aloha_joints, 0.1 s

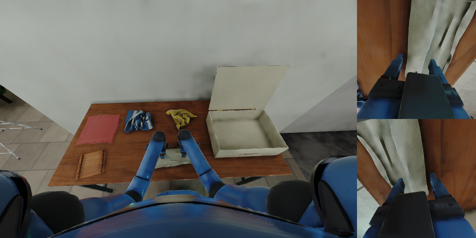R joints -25 5 94 0 -99 -65, 430 -52 34, 0 0 -100, 100 1 0, 70. L joints -20 2 98 0 -99 -70, 426 93 33, 0 0 -100, -100 -1 0, 70. Torso joints 740. Base. Camera 104 -3 858, 60 -2 -80, -4 -100 0
[-0.342, 0.028, 1.703, -0.001, -1.729, -1.220, 0.75, -0.439, 0.085, 1.637, -0.002, -1.724, -1.142, 0.74, 0.740, 0.000, 0.000, 0.000]

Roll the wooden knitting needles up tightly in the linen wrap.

[-0.342, 0.027, 1.678, -0.001, -1.702, -1.220, 0.75, -0.439, 0.083, 1.610, -0.002, -1.695, -1.142, 0.74, 0.740, 0.000, 0.000, 0.000]
